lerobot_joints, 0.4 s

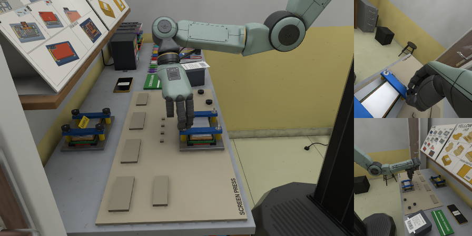R joints 20 28 70 38 -103 -93, 610 -60 85, -1 2 -100, 16 99 2, 17, tips 19 38 149, 31 75 150, 8 73 150, -14 52 67. Torso joints 731. Base. Camera 853 602 504, -28 -82 -50, -94 34 -3
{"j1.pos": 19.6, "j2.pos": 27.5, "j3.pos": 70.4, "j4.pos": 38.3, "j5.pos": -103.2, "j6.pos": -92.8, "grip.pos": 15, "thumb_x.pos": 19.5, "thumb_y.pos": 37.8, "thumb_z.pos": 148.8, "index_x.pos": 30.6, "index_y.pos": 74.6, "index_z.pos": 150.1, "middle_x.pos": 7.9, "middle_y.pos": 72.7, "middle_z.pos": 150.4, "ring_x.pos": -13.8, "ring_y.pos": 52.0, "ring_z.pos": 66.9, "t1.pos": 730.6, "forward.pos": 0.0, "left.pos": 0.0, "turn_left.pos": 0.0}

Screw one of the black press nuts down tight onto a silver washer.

{"j1.pos": 19.8, "j2.pos": 26.4, "j3.pos": 71.2, "j4.pos": 38.5, "j5.pos": -101.4, "j6.pos": -92.4, "grip.pos": 1, "thumb_x.pos": 20.5, "thumb_y.pos": 52.3, "thumb_z.pos": 144.3, "index_x.pos": 29.7, "index_y.pos": 67.6, "index_z.pos": 147.6, "middle_x.pos": 7.9, "middle_y.pos": 65.2, "middle_z.pos": 146.9, "ring_x.pos": -13.8, "ring_y.pos": 51.4, "ring_z.pos": 67.3, "t1.pos": 730.6, "forward.pos": 0.0, "left.pos": 0.0, "turn_left.pos": 0.0}
